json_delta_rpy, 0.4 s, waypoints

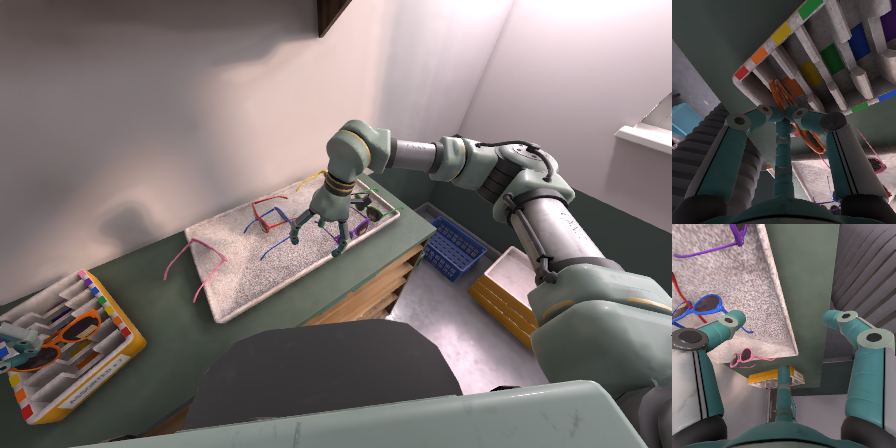R 440 4 159, -10 32 -94, -96 20 17, 96, tips 0 -56 147, 48 28 147, -49 28 147. L 248 547 136, -9 -9 -99, 75 65 -13, 1, tips 0 10 146, 7 -4 145, -6 -5 145. Base. Camera 102 -5 597, 65 -7 -76, -10 -99 0

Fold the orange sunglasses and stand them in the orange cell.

{"right": {"position": {"x": 0.7, "y": -3.9, "z": 0.1}, "rotation": {"roll": 0.0, "pitch": 0.1, "yaw": 0.0}, "grip": 0.68, "thumb": {"thumb_x": 0.0, "thumb_y": 0.1, "thumb_z": 0.0}, "index": {"index_x": 0.3, "index_y": 0.3, "index_z": 0.0}, "middle": {"middle_x": 0.6, "middle_y": 0.8, "middle_z": 0.4}}, "left": {"position": {"x": -4.7, "y": 12.9, "z": -1.6}, "rotation": {"roll": 0.5, "pitch": 0.3, "yaw": 1.2}, "grip": 0.00, "thumb": {"thumb_x": 0.0, "thumb_y": -18.9, "thumb_z": -11.0}, "index": {"index_x": -5.4, "index_y": 13.0, "index_z": -7.0}, "middle": {"middle_x": 4.9, "middle_y": 13.4, "middle_z": -6.9}}, "base": {"forward": 0.1, "left": -0.1, "turn_left": 0.0}}
